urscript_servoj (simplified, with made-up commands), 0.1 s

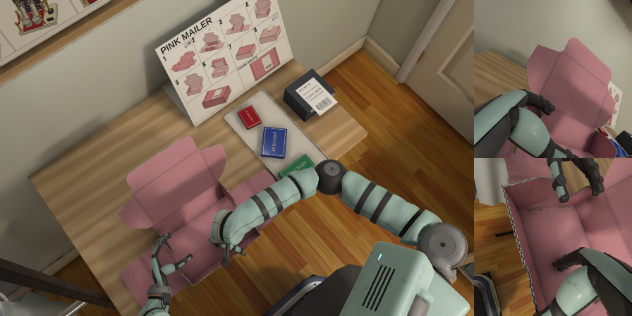R joints 91 11 -70 77 108 -107 93, 421 116 900, -46 -20 -86, 79 35 -50, 81, tips 13 -7 103, 17 88 105, 3 90 106. L joints 14 55 -9 107 119 -32 41, 506 229 951, 12 -98 -15, -99 -13 7, 72, tips 13 3 105, 18 -81 105, 7 -82 105. Torso joints 217. Base. Camera 217 257 2222, 28 -23 -93, -64 -77 0
right: servoj([1.5916, 0.1959, -1.2238, 1.3450, 1.8905, -1.8600, 1.6236])
right: rq_move(0)
right: set_thumb([0.013, -0.007, 0.103])
right: set_index([0.017, 0.088, 0.105])
right: set_middle([0.003, 0.090, 0.106])
left: servoj([0.2381, 0.9569, -0.1558, 1.8626, 2.0683, -0.5559, 0.7093])
left: rq_move(27)
left: set_thumb([0.013, 0.003, 0.105])
left: set_index([0.018, -0.081, 0.105])
left: set_middle([0.007, -0.082, 0.105])
set_torso([0.217])
set_base([0.000, 0.000, 0.0000])

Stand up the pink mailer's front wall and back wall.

right: servoj([1.5860, 0.1829, -1.2266, 1.3054, 1.9066, -1.8672, 1.6027])
right: set_thumb([0.011, -0.006, 0.103])
right: set_index([0.017, 0.089, 0.104])
right: set_middle([0.000, 0.101, 0.103])
left: servoj([0.2506, 0.9652, -0.1816, 1.8351, 2.0812, -0.5694, 0.7434])
left: rq_move(22)
left: set_thumb([0.013, 0.003, 0.104])
left: set_index([0.018, -0.081, 0.106])
left: set_middle([-0.012, -0.084, 0.103])
set_torso([0.216])
set_base([0.000, 0.000, 0.0001])
